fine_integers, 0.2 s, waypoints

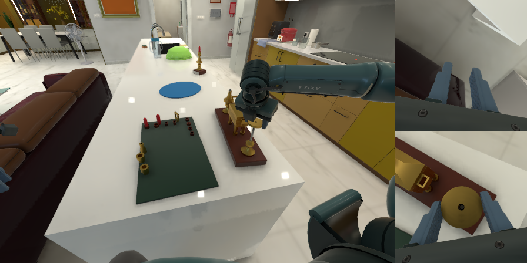R 449 -387 181, 23 -44 -87, -89 -46 0, 53. L 530 361 121, 0 1 -100, -97 -25 0, 27. Base. Head -22 38. Camera 109 -32 487, 73 -29 -62, -37 -93 0
44871,-38699,18091,23931,-14555,6449,5341,52988,36130,12136,-24802,19187,123,2660,0,0,0,-3830,6644

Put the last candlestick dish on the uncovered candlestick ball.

44871,-38698,17590,23927,-14551,6454,4359,52979,36141,12131,-24784,19184,91,2659,3,-19,2,-3824,6644
